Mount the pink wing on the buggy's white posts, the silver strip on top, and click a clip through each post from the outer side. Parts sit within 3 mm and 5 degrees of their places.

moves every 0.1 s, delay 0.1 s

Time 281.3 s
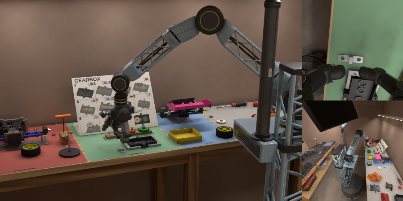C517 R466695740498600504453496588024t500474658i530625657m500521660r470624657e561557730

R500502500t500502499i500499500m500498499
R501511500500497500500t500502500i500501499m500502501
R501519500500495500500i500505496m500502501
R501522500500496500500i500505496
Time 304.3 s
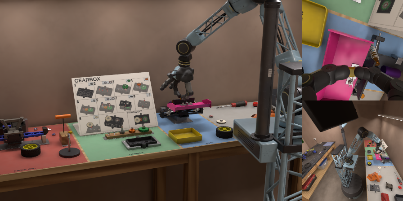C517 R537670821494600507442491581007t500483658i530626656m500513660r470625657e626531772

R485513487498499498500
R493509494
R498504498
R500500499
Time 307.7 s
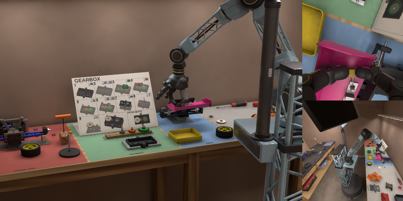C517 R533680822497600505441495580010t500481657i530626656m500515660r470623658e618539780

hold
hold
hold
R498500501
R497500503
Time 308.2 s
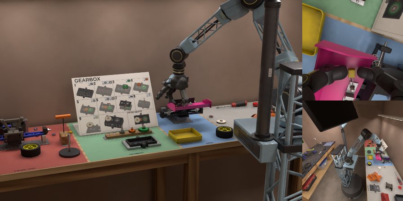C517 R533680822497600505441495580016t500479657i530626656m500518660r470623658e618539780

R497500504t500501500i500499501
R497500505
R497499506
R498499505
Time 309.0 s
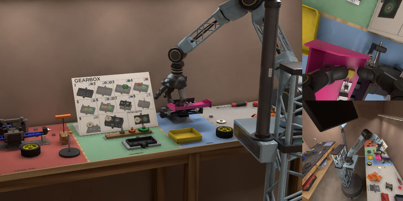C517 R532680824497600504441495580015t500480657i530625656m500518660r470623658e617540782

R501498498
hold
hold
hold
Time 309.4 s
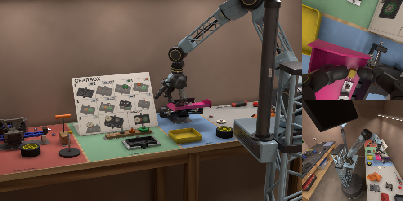C517 R532679824497600505441495580015t500480657i530625656m500518660r470623658e617540781

R501487499t500496500m500503500
R503473498m500504500
R510461495502500503500
R517456493505500506500
R523456492507500508500
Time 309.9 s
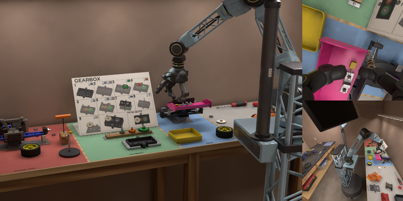C517 R533669823496600506441493580022t500477657i530625656m500522660r470623658e622535775

R524460492508500508500
R522467493507500508500
R520472494506500507500
R516477495505500505500
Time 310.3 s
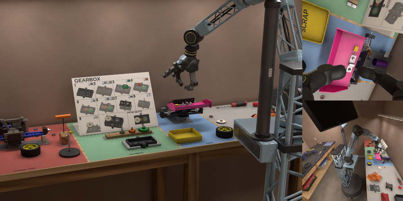C517 R543652820484597517443476579023t500476657i530625656m500522660r470623658e636522755

R512482496504500504500
R507490498
hold
R500500500500500500500
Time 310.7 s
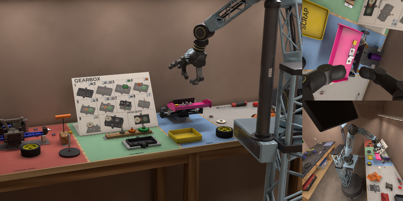C517 R548644818477595523445468577023t500476657i530625656m500522660r470623658e642517742

R499501500
hold
hold
B499500503
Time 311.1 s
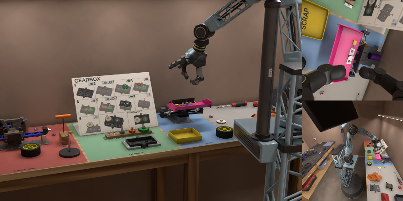C517 R548644818477595523445468577023t500476657i530625656m500522660r470623658e642517742

B498500508
B497500515
B496500521
R500500499 B494500528
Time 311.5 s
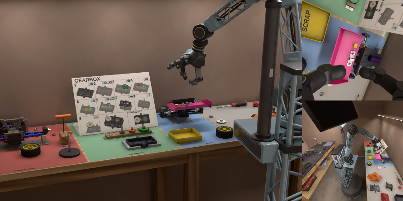C517 R545644814477595522442468575023t500476657i530625656m500522660r470623658e640517740

B492500534
B491500540
B490500545
R499500500 B489499550
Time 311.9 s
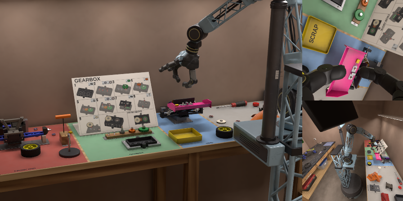C517 R534644798474595520435468569023t500476657i530625656m500522660r470623658e636517734

B487499555
R500499499 B486499559
R501499499 B485499563
R500500499500499500500 B485499568
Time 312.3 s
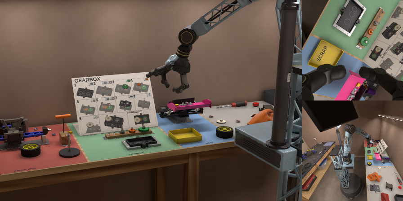C517 R522644774472595516425468558023t500476657i530625656m500522660r470623658e633517728

R500500499 B484499571
B483499574
B483499576
B482499579
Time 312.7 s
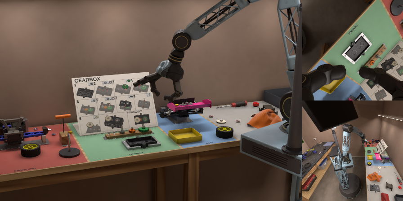C517 R511644737469595509414468541023t500476657i530625656m500522660r470623658e629517715

B482498580
B482498581
B482498580
B481498580
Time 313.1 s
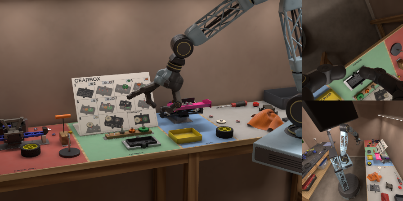C517 R508644688468595501407468516023t500476657i530625656m500522660r470623658e629517697

B481498580
B482498579
B483498577
B483498575
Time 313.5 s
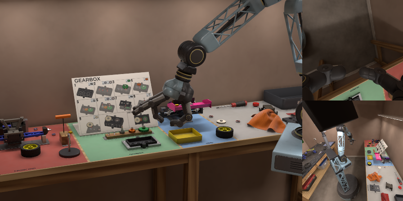C517 R518644646469595493405468493023t500476657i530625656m500522660r470623658e632517683

B483499572
B484499569
B485499566
B486499563
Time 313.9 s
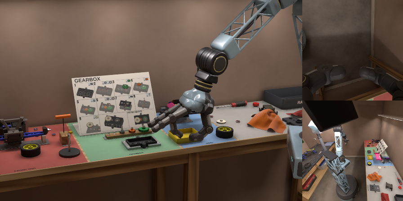C517 R534644610471595487409468473023t500476657i530625656m500522660r470623658e638517672

B487499559
B488499554
R499500501 B489499549
B491499543
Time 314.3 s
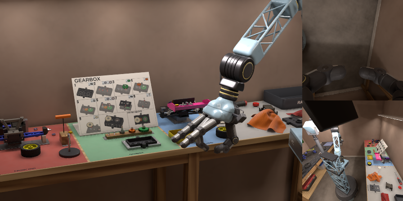C517 R551644588473595482414468460023t500476657i530625656m500522660r470623658e643517666

B492499538
B493499532
R500500501 B494499526
B496499519
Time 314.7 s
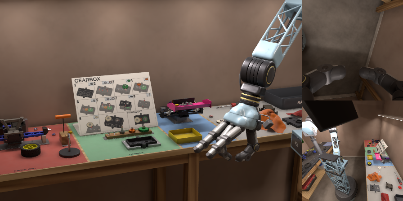C517 R565644573475595479420468450023t500476657i530625656m500522660r470623658e648517660

R499500501 B497499513
R499500501500501500500 B499499507
B503499503
B511499501
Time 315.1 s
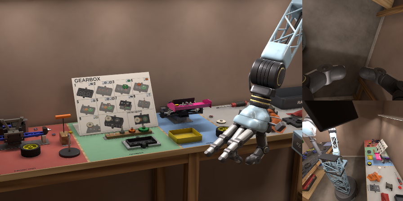C517 R570644568476595478421468447023t500476657i530625656m500522660r470623658e650517659

B522499502
B534500505
B544500508
B552500507
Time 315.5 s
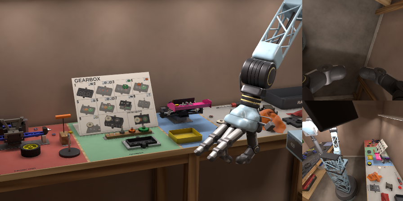C517 R561644568475595479421468448023t500476657i530625656m500522660r470623658e641517658

B558500506
B564501506
B567501506
B568501505
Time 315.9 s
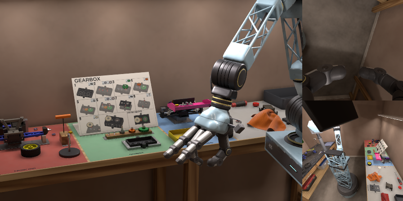C517 R537644564476595478421468448023t500476657i530625656m500522660r470623658e617517654

B566501504
B563501503
B558501502
B551501502
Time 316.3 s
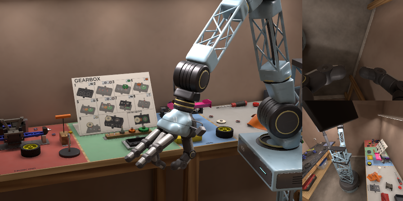C517 R510644558476595478421468447023t500476657i530625656m500522660r470623658e589517649

B542501501
B532501500
B521501499
B510501498
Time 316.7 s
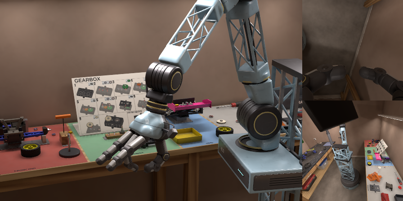C517 R492644554476595478422468446023t500476657i530625656m500522660r470623658e570517646

B504501494
B503501487
B507501479
R498501501 B510501470
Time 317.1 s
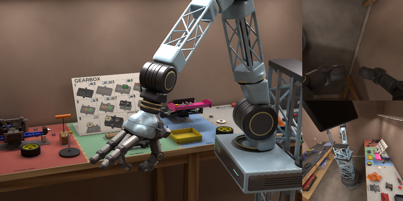C517 R488644555476595479421468448023t500476657i530625656m500522660r470623658e567517646

B514500460
R499500501 B516500452
B519500446
R500500501 B521500439
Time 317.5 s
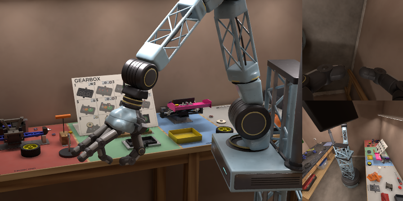C517 R471644569474595481416468456023t500476657i530625656m500522660r470623658e560517650

B524499432
R499500502 B526499427
B527499424
B527499420
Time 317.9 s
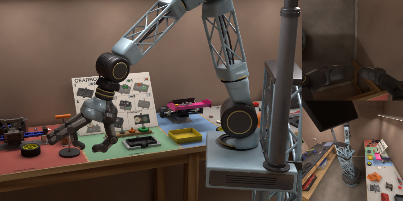C517 R447644597471595487409468473023t500476657i530625656m500522660r470623658e550517660

B528498418
B528498418
B528498420
B527498422
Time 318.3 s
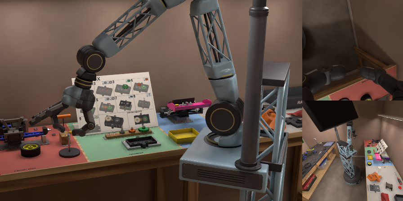C517 R425644636468595494405468494023t500476657i530625656m500522660r470623658e540517673

B526498425
B524498430
B523498436
B521499443
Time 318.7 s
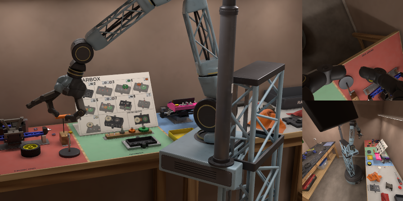C517 R413644676468595500406468515023t500476657i530625656m500522660r470623658e533517688

B518499451
R500499499 B514499459
B511499468
R500500498 B508499478
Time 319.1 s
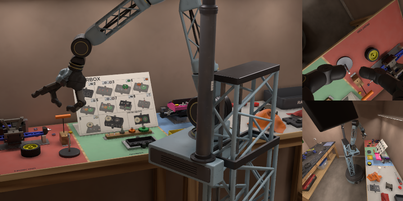C517 R410644705468595505410468529023t500476657i530625656m500522660r470623658e531517699

B505499488
hold
R501499499
hold
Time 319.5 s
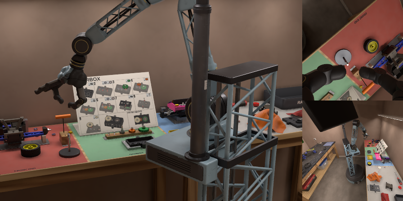C517 R410644713468595507411468533023t500476657i530625656m500522660r470623658e530517702

hold
hold
R498500514500501500500t500498500m500502500 B500500500
R495500529500502500500t500497500m500503500
